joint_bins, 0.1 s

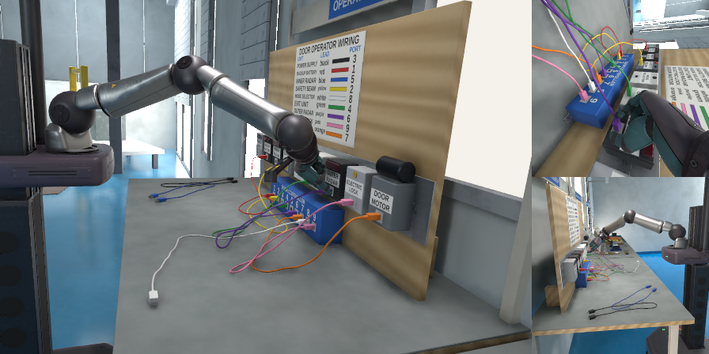R joints 24 71 -42 50 -84 -90 5, 684 -298 162, 73 1 -68, -3 100 -2, 16, tips 16 26 124, 15 70 125, 7 43 67, -10 40 59, -22 40 54. Torso joints 720. Base. Camera 229 -1167 392, 32 93 -21, 95 -31 6

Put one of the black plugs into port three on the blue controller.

126 123 127 137 127 126 124 42 128 128 128 128 128 128 128 128 128 128 128 128 128 128 130 128 128 128 128
